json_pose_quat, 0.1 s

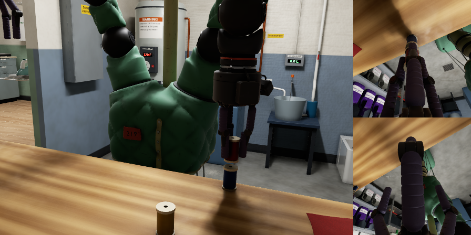R 530 -172 1173, 0 0 -100, 0 -100 0, 102. L 471 336 980, 0 0 -100, 0 -100 0, 26. Camera 1004 427 1166, -91 -35 -23, -36 93 2
{"right": {"position": [0.530, -0.172, 1.173], "rotation": [0.000, 1.000, 0.001, -0.001], "gripper": 0.102}, "left": {"position": [0.471, 0.336, 0.980], "rotation": [0.001, -1.000, 0.000, 0.001], "gripper": 0.026}}

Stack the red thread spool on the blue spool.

{"left": {"position": [0.471, 0.336, 0.970], "gripper": 0.021}}
